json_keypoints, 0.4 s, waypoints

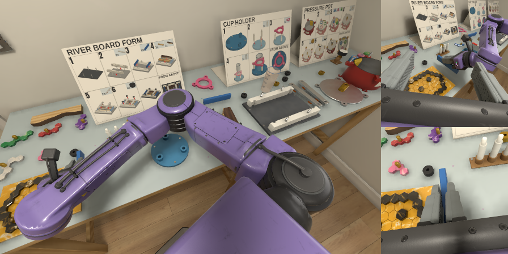R 500 74 85, 80 -21 -57, -26 -97 0, 11. L 411 342 295, 41 -89 -20, -91 -41 -2, 94. Base. Head -40 52. Camera 108 -48 547, 48 -40 -78, -64 -77 0
{"right": {"points": [404.7, 99.4, 152.8, 504.2, 88.6, 84.8, 496.2, 58.9, 84.7]}, "left": {"points": [362.0, 448.9, 318.8, 359.3, 318.5, 293.5, 463.1, 365.7, 295.7]}, "base": [0.0, 0.0, 0.000], "head": [-0.699, 0.900]}

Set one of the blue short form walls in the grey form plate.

{"right": {"points": [438.3, -40.9, 210.3, 536.3, -56.7, 142.0, 530.9, -76.3, 141.9]}, "left": {"points": [362.0, 448.9, 318.8, 359.2, 318.5, 293.5, 463.0, 365.7, 295.7]}, "head": [-0.696, 0.900]}
